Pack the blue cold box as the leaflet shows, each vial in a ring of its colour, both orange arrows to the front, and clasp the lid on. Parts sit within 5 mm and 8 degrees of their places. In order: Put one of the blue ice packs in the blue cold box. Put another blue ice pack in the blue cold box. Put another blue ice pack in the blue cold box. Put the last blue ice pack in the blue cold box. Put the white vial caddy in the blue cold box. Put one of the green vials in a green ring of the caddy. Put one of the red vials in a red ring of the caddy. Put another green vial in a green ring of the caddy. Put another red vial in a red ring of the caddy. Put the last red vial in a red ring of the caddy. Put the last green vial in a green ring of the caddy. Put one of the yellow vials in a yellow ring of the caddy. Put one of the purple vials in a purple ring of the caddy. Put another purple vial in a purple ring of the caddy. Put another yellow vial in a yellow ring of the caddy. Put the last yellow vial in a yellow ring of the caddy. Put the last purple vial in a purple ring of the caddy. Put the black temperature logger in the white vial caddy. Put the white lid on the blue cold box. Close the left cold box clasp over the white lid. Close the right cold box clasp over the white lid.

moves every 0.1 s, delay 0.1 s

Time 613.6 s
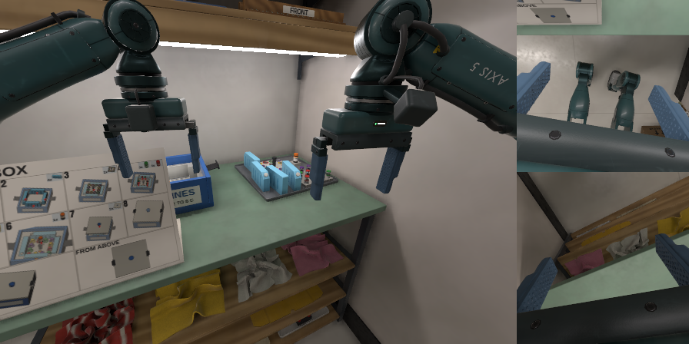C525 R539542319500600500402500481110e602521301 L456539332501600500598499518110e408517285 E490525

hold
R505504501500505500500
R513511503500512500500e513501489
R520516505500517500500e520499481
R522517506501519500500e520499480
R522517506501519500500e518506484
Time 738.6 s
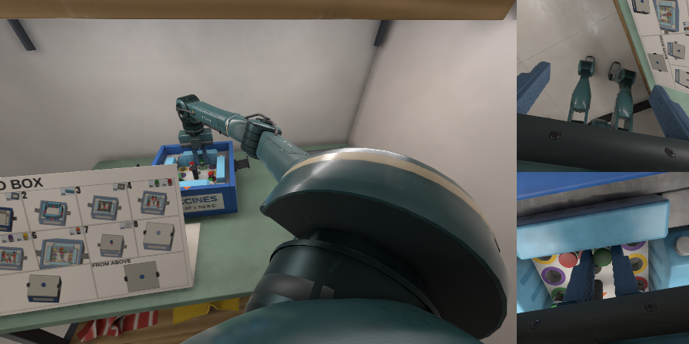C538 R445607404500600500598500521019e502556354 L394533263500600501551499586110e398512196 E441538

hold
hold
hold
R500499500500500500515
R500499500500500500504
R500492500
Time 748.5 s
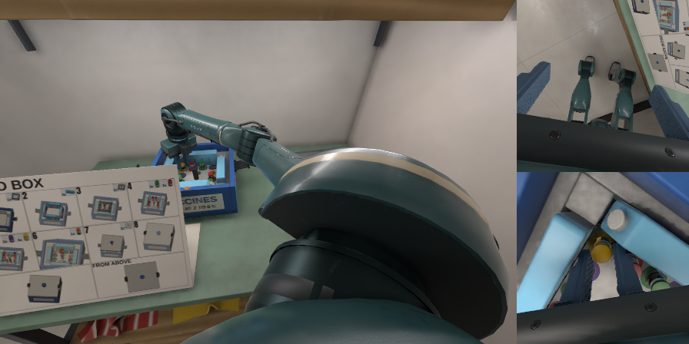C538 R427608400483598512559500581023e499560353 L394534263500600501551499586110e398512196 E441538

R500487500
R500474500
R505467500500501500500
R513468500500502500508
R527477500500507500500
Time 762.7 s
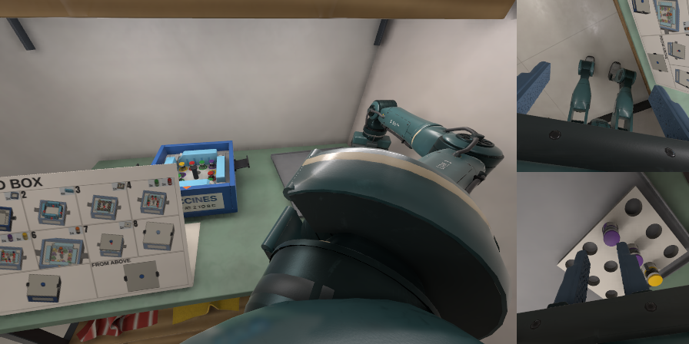C538 R598611398499600500594501465031e591551324 L394533263500600501551499586110e398512196 E441538

R506522500e497509502
R501514500500499500500e498506501
R500505500
hold
hold
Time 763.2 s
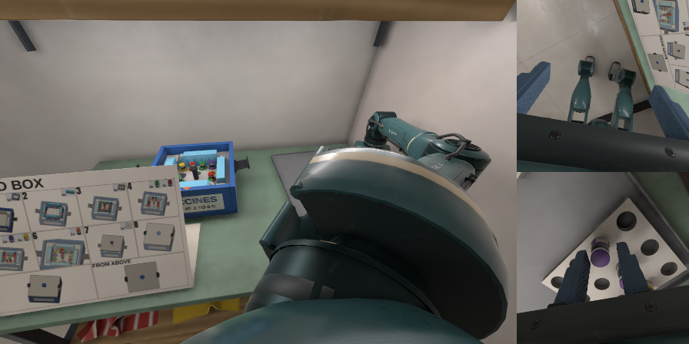C538 R600619398499600500594501466031e589554325 L394534263500600501551499586110e398512196 E441538

R498500500
R497500500500500500481
hold
hold
hold
R500498500
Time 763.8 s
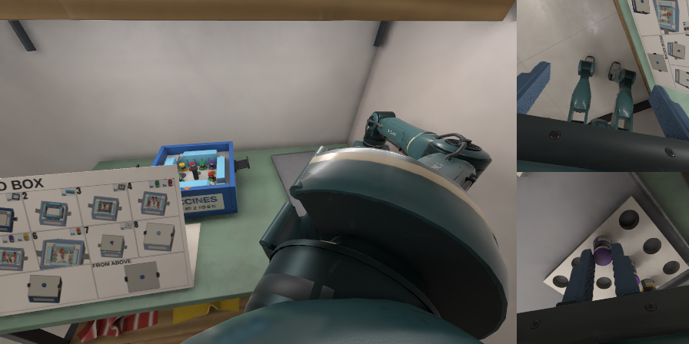C538 R599619398499600500594500466019e589554325 L394534263500600501551499586110e398512196 E441538

R500487500500500500492
R498475500
R492467499
R484466498500499500500
R470473496500498500500e504496496
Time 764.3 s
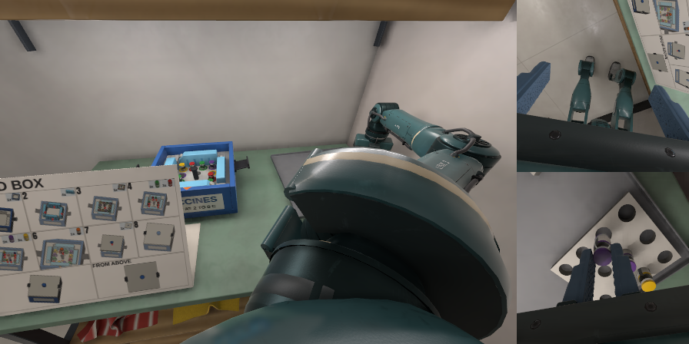C538 R598610398500600500594500466019e591550324 L394534263500600501551499586110e398512196 E441538

R458482495500497500500
R450488494500496500500
R447490493499496501500
R445490492500496501500e497502505
R445490492500496501500
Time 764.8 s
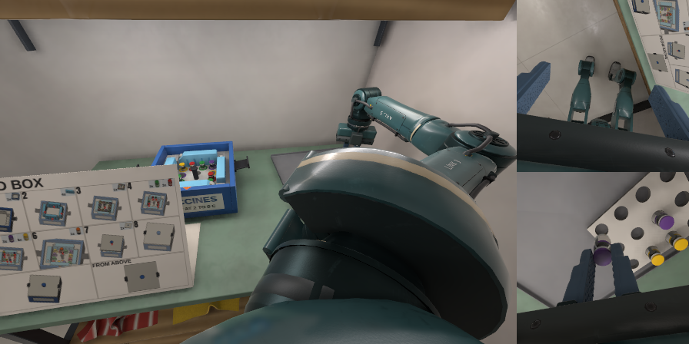C538 R577600395500600500596500472019e592548322 L394534263500600501551499586110e398512196 E441538

R445491493500495501500
R446491493499496501500
R445490493500496500500
R445490492500496500500e486499519
R446490492500496500500e483501521
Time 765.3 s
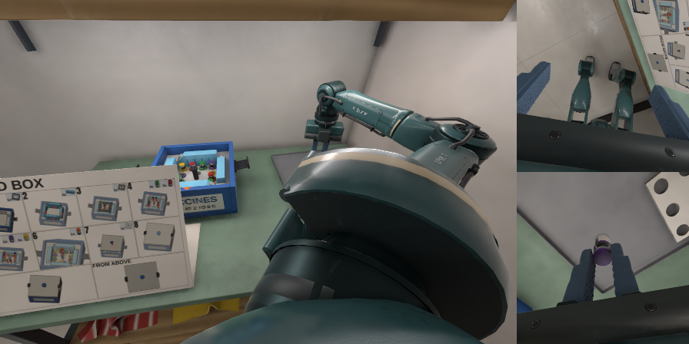C538 R548595391500600500598500479019e588547328 L394534263500600501551499586110e398512195 E441538

R446490493500496501500
R446490493500496501500
R446490492499496501500
R445490492500495500500
R445490492500495500500
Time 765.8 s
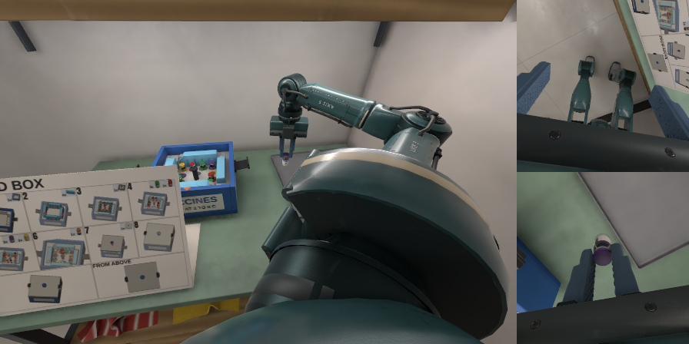C538 R520589386500600500599500486019e577546340 L394534263500600501551499586110e398512195 E441538

R445491492500496501500
R446492492500496501500
R445495492500496501500
R445497491500496500500
R445499491500496500500
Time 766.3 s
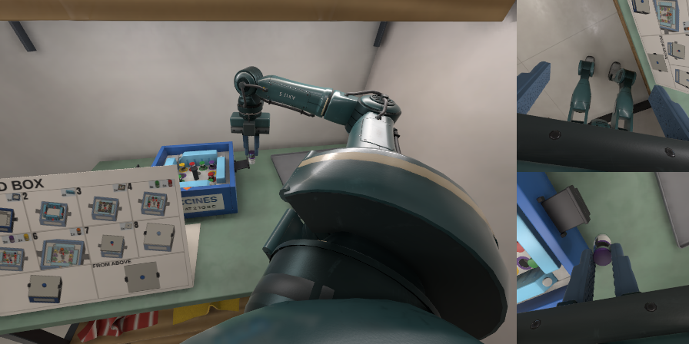C538 R489584381500600500600500495019e554541354 L394534263500600501551500586110e398512195 E441538

R445500492500496500500
R445500492500496501500
R445501491500496501500e452493508
R450503492500496501500
R457507493500496500500
